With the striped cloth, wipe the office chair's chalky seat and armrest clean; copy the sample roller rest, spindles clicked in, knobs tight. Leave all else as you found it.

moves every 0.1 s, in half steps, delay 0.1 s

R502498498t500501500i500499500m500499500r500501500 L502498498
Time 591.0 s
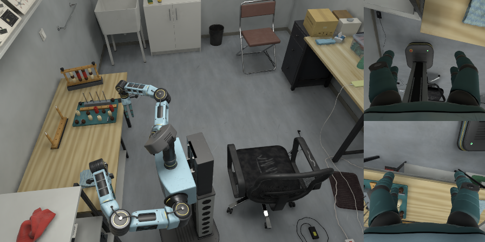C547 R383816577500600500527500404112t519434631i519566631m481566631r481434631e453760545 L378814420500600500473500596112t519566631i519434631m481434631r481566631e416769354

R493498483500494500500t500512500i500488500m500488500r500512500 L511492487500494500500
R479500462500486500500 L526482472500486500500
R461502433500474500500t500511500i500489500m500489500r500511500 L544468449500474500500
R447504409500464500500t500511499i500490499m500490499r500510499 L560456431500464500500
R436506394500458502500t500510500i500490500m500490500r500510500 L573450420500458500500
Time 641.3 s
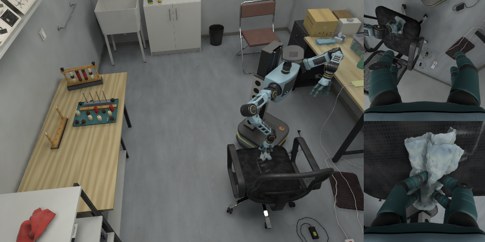C547 R650939562500600500400500497006t520502629i519525630m481515628r481492626e601827576 L737824606480594473589529534112t519566631i519434631m481434631r481566631e787791685

R489504413
R499504394
R503504388
R503502386
R504502406
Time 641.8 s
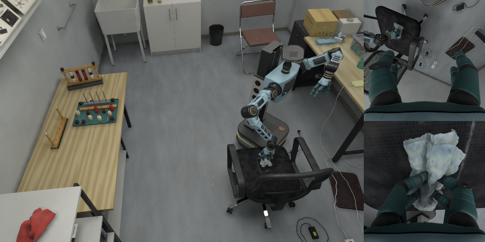C547 R649939541500600501400500497006t520502629i519525630m481516628r481492626e603833574 L737824606480594473589529534112t519566631i519434631m481434631r481566631e787791685

R501504442
hold
hold
hold
hold
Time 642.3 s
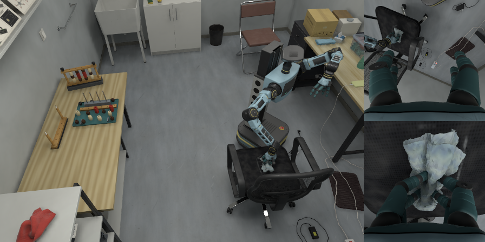C547 R649939534500600501400500497006t520502629i519525630m481516628r481492626e605836573 L737824606480594473589529534112t519566631i519434631m481434631r481566631e787791685

R502502476
R503502438498500498500
R506502406
R505502390
R505502386
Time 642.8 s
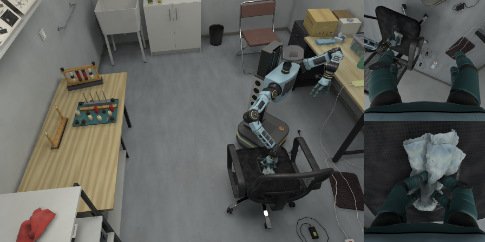C547 R649939521500600501400500497006t520502629i519525630m481516628r481492626e609842570 L737824606480594473589529534112t519566631i519434631m481434631r481566631e787791685

R503502388
R503502388496498500500
R503502388
R493502411
R476502448498500502500
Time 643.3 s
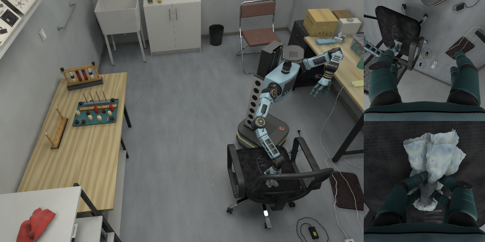C547 R650939497501600501400501497006t520502629i519525630m481515628r481492626e626856564 L737824606480594473589529534112t519566631i519434631m481434631r481566631e787791685

R468502497
R474502548
R483502589
R491502612
R496502618
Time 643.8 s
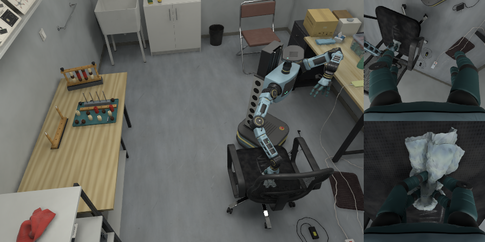C547 R645939506500600498400500497006t520502629i519525630m481516628r481492626e614849567 L737824606480594473590529534112t519566631i519434631m481434631r481566631e787791685

R496502620
R496502618
R496502618
R496504618
R496504618
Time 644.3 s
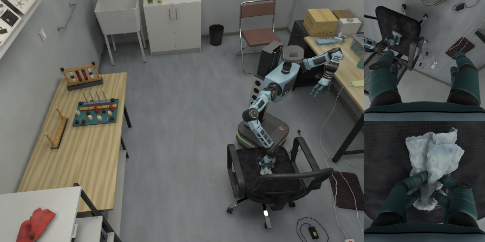C547 R644939530500600498400500497006t520502629i519525630m481516628r481492626e604834573 L737824606480594473589529534112t519566631i519434631m481434631r481566631e787791685

R496502618
R496502620
R498504620
R498504618
R488504597
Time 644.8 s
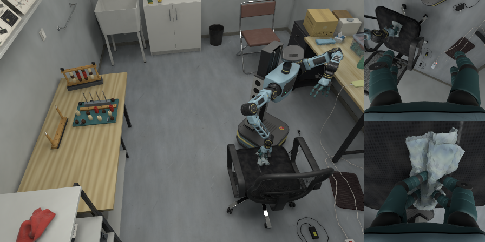C547 R644939555500600498400500497006t520502629i519525630m481516628r481492626e602824576 L737824606480594473589529534112t519566631i519434631m481434631r481566631e787791685

R471502560
R467504509
R476504456
R489504415
R499502394
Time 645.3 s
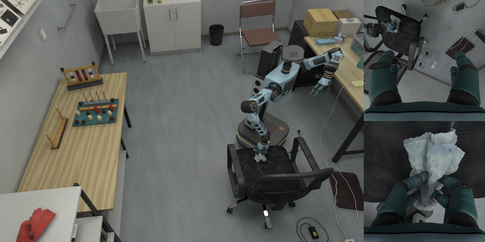C547 R639939555500600500400500497006t520502629i519525630m481516628r481492626e602821577 L737824606480594473589529534112t519566631i519434631m481434631r481566631e787791685

R503502388
R505502388
R503502388
R503502388
R503502388
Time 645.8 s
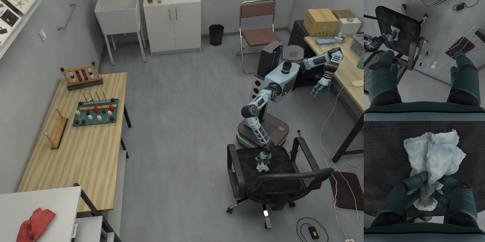C547 R640939531500600501400500497006t520502629i519525630m481516628r481492626e604832573 L737824606480594473589529534112t519566631i519434631m481434631r481566631e787791685

R505502388
R505502388
R503502390
R503502390
R503502390
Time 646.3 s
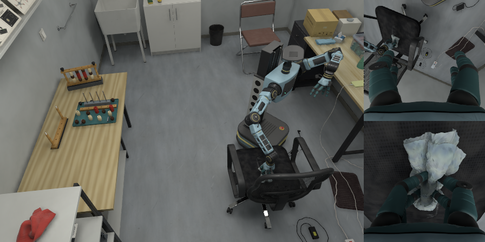C547 R640939506500600501400501497006t520502629i519525630m481516628r481492626e613849568 L737824606480594473589529534112t519566631i519434631m481434631r481566631e787791685

R495502419
R476502472
R467502507
R473502516
hold
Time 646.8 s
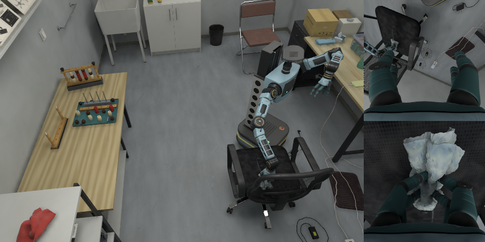C547 R637939498501600500400501497006t520502629i519525630m481515628r481492626e619853566 L737824606480594473589529534112t519566631i519434631m481434631r481566631e787791685

hold
hold
hold
hold
R496502526
R495502566
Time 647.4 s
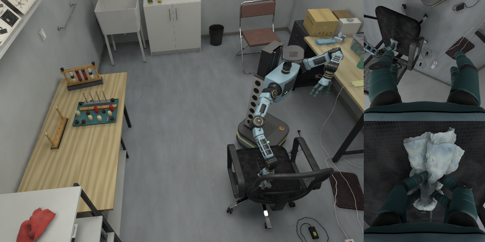C547 R636939499500600499400500497006t520502629i519525630m481516628r481492626e617852567 L737824606480594473589529534112t519566631i519434631m481434631r481566631e787791685

R493502604
R494502624
R496502628
R498502628
R498502628
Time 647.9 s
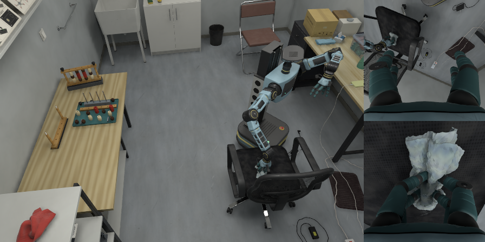C547 R635939522500600498400500497006t520502629i519525630m481516628r481492626e604834573 L737824606480594473589529534112t519566631i519434631m481434631r481566631e787791685

R497502630
R496502628
R498502628
R498502626
R498502628
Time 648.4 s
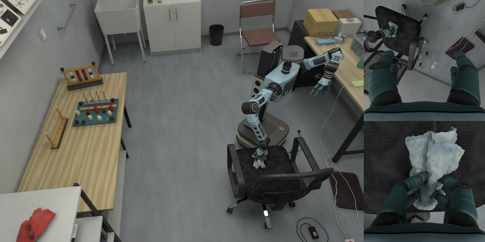C547 R634939549500600498400500497006t520502629i519525630m481516628r481492626e603819576 L737824606480594473589529534112t519566631i519434631m481434631r481566631e787791685

R489502605
R473502562
R468504503504502500500
R476504446
R490504405
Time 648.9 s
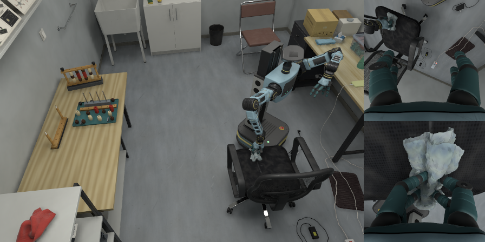C547 R630939558500600500400500497006t520502629i519525630m481516628r481492626e603815577 L737824606480594473589529534112t519566631i519434631m481434631r481566631e787791685

R499502386
R504502380
R504502378
R504502378
R504502378
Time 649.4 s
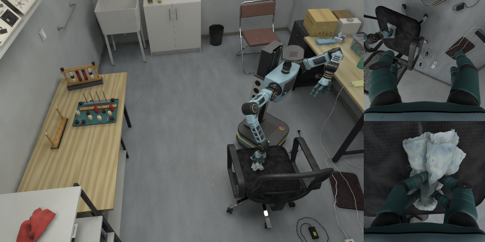C547 R630939533500600501400500497006t520502629i519525630m481516628r481492626e603826574 L737824606480594473589529534112t519566631i519434631m481434631r481566631e787791685

R504502380
R504502380
R504502380
R504502380
R494504405
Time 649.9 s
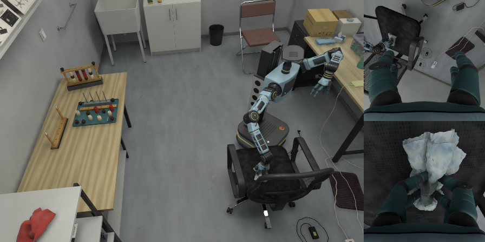C547 R630939506500600501400500497006t520502629i519525630m481516628r481492626e610848570 L737824606480594473589529534112t519566631i519434631m481434631r481566631e787791685

R476504446
R468502497
R474502550
R485502591
R493502616
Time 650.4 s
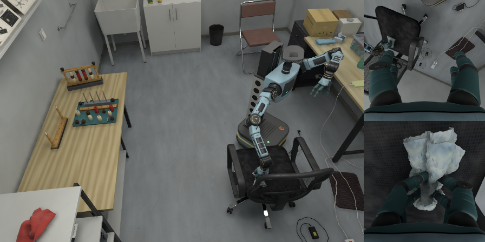C547 R626939506500600499400499497006t520502629i519525630m481516628r481492626e609846570 L737824606480594473589529534112t519566631i519434631m481434631r481566631e787791685

R496502624
R498502624
R498502624
R496502624i500463482
R496502624
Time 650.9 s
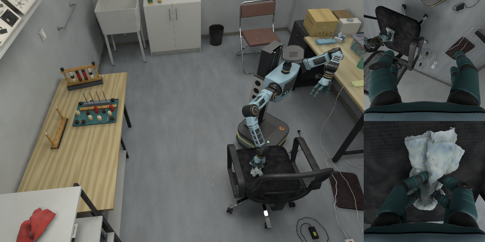C547 R625939531499600499400499497006t520502629i519525631m481516628r481492626e604824574 L737824606480594473589529534112t519566631i519434631m481434631r481566631e787791685

R496502622
R496502622
R498502622
R500502602
R501502564
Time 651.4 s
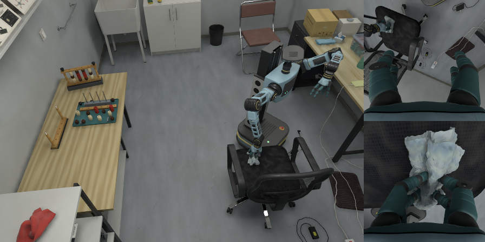C547 R625939556499600499400499497006t520502629i519525631m481516628r481492626e607812575 L737824606480594473589529534112t519566631i519434631m481434631r481566631e787791685

Rm500474486
R501502512
hold
hold
hold
R502476504
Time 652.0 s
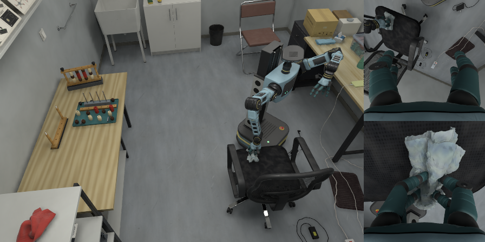C547 R625939559500600500400500497006t520502629i519525631m481516628r481492626e607811575 L737824606480594473589529534112t519566631i519434631m481434631r481566631e787791685

R500446504
R500412502e515420535
R500388502500500500500e511406557
R502376502e501406580
R502370500
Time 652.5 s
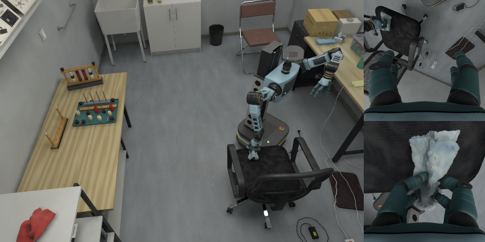C547 R624923559499600500400499497006t520502629i519525631m481516628r481492626e609794584 L737824606480594473589529534112t519566631i519434631m481434631r481566631e787791685

R502370502
R502370502
R502372504e453486631
R504372502e414544637
R512374497e406578615
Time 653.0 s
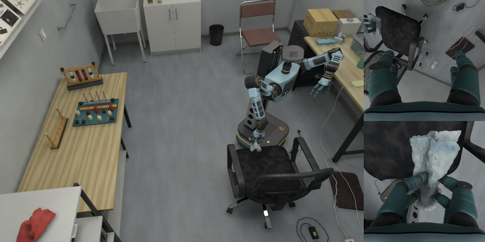C547 R625895559499600499400499497006t520502629i519525631m481516628r481492626e602786612 L738825606479594473589529534112t519566631i519434631m481434631r481566631e787791685

R525378492e428580568
R552394480e461552505
R579414472
R601442464
R614464461
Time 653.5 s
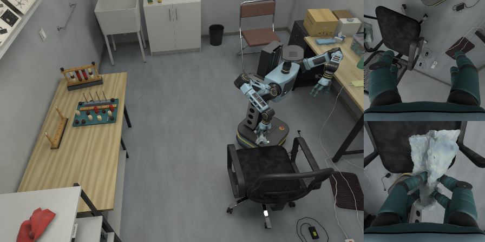C547 R637871554499600500400499497006t520502629i519525631m481516628r481492626e594796614 L737824606480594473589529534112t519566631i519434631m481434631r481566631e787791685

R620478458
R622482458
R622484458
R624484458e552544380
R624486458e566544385
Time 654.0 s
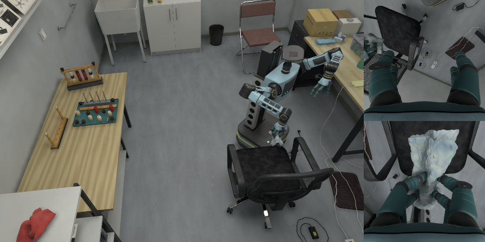C547 R661867546498600501400498497006t520502629i519525631m481516628r481492626e602801587 L737824606480594473590529534112t519566631i519434631m481434631r481566631e787791685

R622486458
R620484458
R618484457
R605488466
R582492475
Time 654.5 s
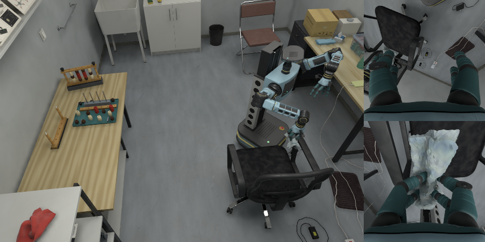C547 R687864536498600501400498497006t520502629i519525631m481516628r481492626e624798571 L737824606480594473590529534112t519566631i519434631m481434631r481566631e786791685

R549494486
hold
hold
hold
R502498502500500498500
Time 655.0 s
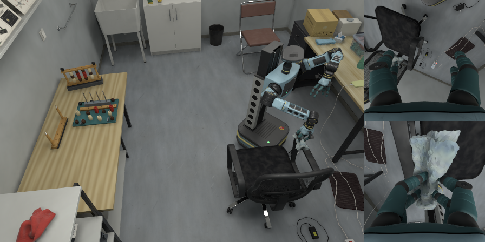C547 R695863533499600500400499497006t520502629i519525631m481516628r481492626e629796570 L737824606480594473590529534112t519566631i519434631m481434631r481566631e786791685

hold
hold
R500492502 L500494502
R500484502e502486498 L500486502e500486500
R500474502e502474498 L500476504e500476500
